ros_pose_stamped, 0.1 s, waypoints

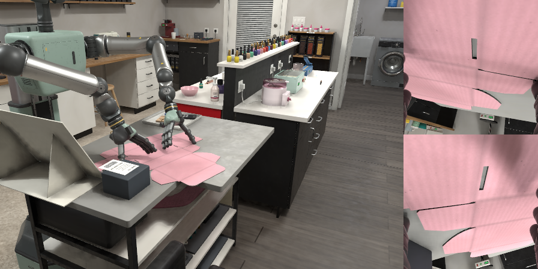R 649 -155 30, 49 10 -87, 13 97 18, 126, tips 0 -76 145, 23 74 147, 0 74 147, -23 74 147. L 711 67 29, 49 -35 -80, 36 92 -17, 126, tips 0 76 144, 23 -74 147, 0 -74 147, -23 -74 147. Base. Camera 1394 -1099 588, -42 84 -36, 89 45 1
right_pose: {position: {x: 0.6493, y: -0.1551, z: 0.0297}, orientation: {x: 0.085, y: 0.963, z: 0.073, w: 0.246}}
right_gripper: {position: 0.1261}
right_thumb: {thumb_x: 0.0000, thumb_y: -0.0763, thumb_z: 0.1447}
right_index: {index_x: 0.0230, index_y: 0.0739, index_z: 0.1467}
right_middle: {middle_x: 0.0000, middle_y: 0.0742, middle_z: 0.1468}
right_ring: {ring_x: -0.0230, ring_y: 0.0736, ring_z: 0.1466}
left_pose: {position: {x: 0.7115, y: 0.0675, z: 0.0286}, orientation: {x: 0.152, y: 0.936, z: -0.139, w: 0.285}}
left_gripper: {position: 0.1261}
left_thumb: {thumb_x: 0.0000, thumb_y: 0.0757, thumb_z: 0.1443}
left_index: {index_x: 0.0230, index_y: -0.0742, index_z: 0.1468}
left_middle: {middle_x: 0.0000, middle_y: -0.0741, middle_z: 0.1465}
left_ring: {ring_x: -0.0230, ring_y: -0.0741, ring_z: 0.1465}
base: {forward: 0.0000, left: 0.0000, turn_left: 0.000}

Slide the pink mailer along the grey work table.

right_pose: {position: {x: 0.6292, y: -0.1544, z: 0.0283}, orientation: {x: 0.071, y: 0.969, z: 0.079, w: 0.223}}
right_thumb: {thumb_x: 0.0000, thumb_y: -0.0759, thumb_z: 0.1457}
right_index: {index_x: 0.0230, index_y: 0.0739, index_z: 0.1463}
right_middle: {middle_x: 0.0000, middle_y: 0.0741, middle_z: 0.1468}
right_ring: {ring_x: -0.0230, ring_y: 0.0734, ring_z: 0.1464}
left_pose: {position: {x: 0.6824, y: 0.0699, z: 0.0268}, orientation: {x: 0.154, y: 0.935, z: -0.144, w: 0.286}}
left_thumb: {thumb_x: 0.0000, thumb_y: 0.0728, thumb_z: 0.1455}
left_index: {index_x: 0.0230, index_y: -0.0740, index_z: 0.1471}
base: {forward: -0.0006, left: -0.0002, turn_left: -0.001}
